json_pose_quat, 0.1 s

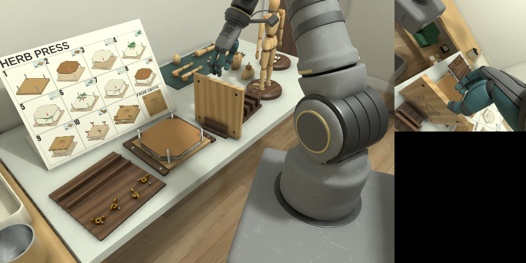R 328 -285 206, 13 -4 -99, 30 95 0, 25, tips 13 20 104, 17 58 105, 4 59 105. Base. Camera 112 434 586, 30 -73 -61, -93 -36 -2
{"arm": {"position": [0.328, -0.285, 0.206], "rotation": [0.068, 0.150, 0.986, -0.011], "gripper": 0.025, "thumb": [0.013, 0.020, 0.104], "index": [0.017, 0.058, 0.105], "middle": [0.004, 0.059, 0.105]}, "base": [0.000, 0.000, 0.000]}

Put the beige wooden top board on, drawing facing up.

{"arm": {"position": [0.328, -0.286, 0.206], "rotation": [0.068, 0.148, 0.987, -0.011], "gripper": 0.026, "thumb": [0.013, 0.020, 0.105], "middle": [0.003, 0.058, 0.105]}}
